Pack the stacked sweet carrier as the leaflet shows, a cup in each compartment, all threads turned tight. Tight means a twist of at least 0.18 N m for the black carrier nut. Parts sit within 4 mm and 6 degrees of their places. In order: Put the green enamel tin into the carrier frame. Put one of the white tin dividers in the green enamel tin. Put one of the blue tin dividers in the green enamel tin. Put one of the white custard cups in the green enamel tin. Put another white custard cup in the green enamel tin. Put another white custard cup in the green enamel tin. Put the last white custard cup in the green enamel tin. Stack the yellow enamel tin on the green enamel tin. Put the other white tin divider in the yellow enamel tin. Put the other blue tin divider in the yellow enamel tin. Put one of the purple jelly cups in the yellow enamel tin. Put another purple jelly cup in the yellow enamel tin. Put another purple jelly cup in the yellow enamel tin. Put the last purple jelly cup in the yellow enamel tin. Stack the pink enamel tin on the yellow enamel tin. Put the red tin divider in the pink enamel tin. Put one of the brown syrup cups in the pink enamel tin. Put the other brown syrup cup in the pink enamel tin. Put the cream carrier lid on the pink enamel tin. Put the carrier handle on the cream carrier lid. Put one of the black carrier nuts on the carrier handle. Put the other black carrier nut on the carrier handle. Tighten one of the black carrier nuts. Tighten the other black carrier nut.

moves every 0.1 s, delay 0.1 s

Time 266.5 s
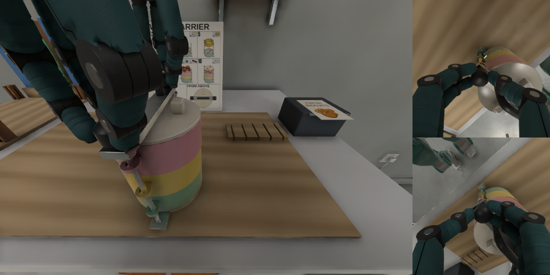C536 R483511271500600500419500559016t500483645i512515646m488518647e554444287 L483509308500600500557500418015t500517645i512486645m488482646e413457284 E500537

Ri500499500 Lt500493498i500503499
R500500500500503500500t500503499m500496499 L500500500500502500500t500494498m500506498
R500500500500514500500t500501500m500499500 L500500499500513500500t500498499i500501499m500502499
R500500500500520500500t500499500i500501500m500501500 L499500499500519500500t500501500i500499500m500499500
R500500500500493500500t500498500i500502500m500502500 L499500500500493500500t500502500i500498500m500498500
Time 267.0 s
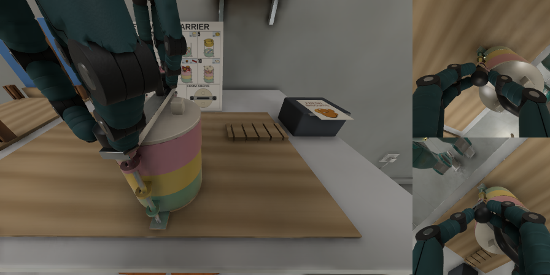C536 R483511271500600500427500569018t500482645i512515646m488518647e554443287 L483509307500600500545500411017t500517645i512484645m488481646e413457284 E500537

R501500500500460500500t500497500i500503500m500502500e502504501 L500500501500460500500t500502500
R501500500500444500500t500498500m500502500 L500500502500444500500
R501500501500441500500 L500500502500441500500i500499500
R501500501500441500500 L499500501500441500500
R501500501500441500500t500499500i500501500 L499500501500441500500e499494500
